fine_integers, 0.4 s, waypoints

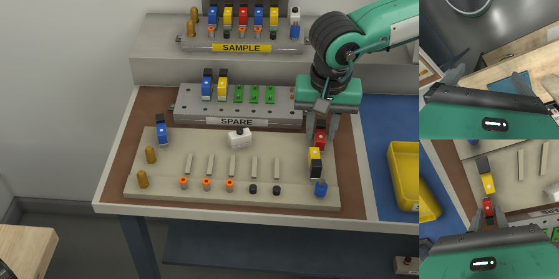R 485 -316 28, -1 0 -100, 85 52 -1, 29. L 497 315 220, 0 0 -100, 0 100 0, 110. Base. Camera 226 255 636, 49 -50 -72, -75 -66 -5
48479,-31590,2849,-15311,-27405,108,2925,49719,31500,22026,1,-31397,10,11000,0,0,0

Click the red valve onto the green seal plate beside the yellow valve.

48480,-31603,2875,-15327,-27430,-28,469,49708,31498,22017,2,-31405,11,11000,2,1,-1
